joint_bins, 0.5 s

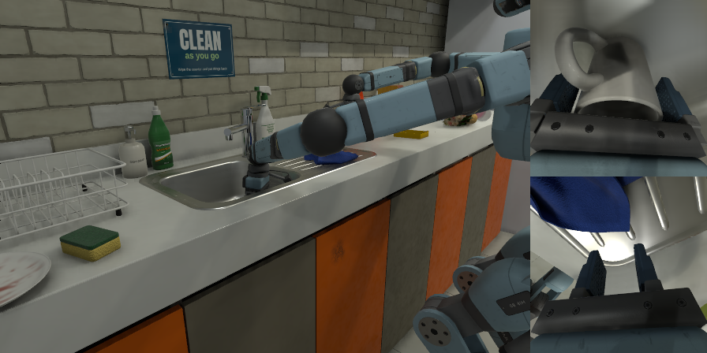R joints 95 8 -101 79 -83 81 2, 622 40 1010, 0 0 -100, 93 -37 0, 39. L joints 69 49 -87 71 77 -70 54, 694 473 818, 8 4 -100, -50 86 0, 94. Torso joints 295. Camera -126 1160 1228, 72 -64 -28, -67 -74 -4

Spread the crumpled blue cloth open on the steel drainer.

128 128 128 128 128 128 128 106 139 137 135 144 130 110 131 255 128
